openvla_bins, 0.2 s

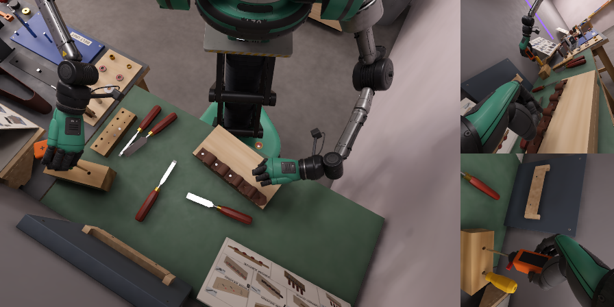R -430 0 686, -73 41 54, 33 91 -24, 37, tips 15 23 124, 21 75 125, 4 75 125, -13 75 122, -28 73 109. L 85 58 837, -53 29 80, 85 16 51, 0, tips 21 -44 81, 18 -48 124, 6 -44 74, -10 -40 66, -22 -39 60. Base. Camera 1732, 4 -33 -94

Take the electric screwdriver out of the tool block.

127 129 132 126 127 128 59 128 128 128 128 128 128 128 128 128 128 128 128 128 128 128 128 128 128 128 128 128 0 128 128 128 128 128 128 128 128 128 128 128 128 128 128 128 128 128 128
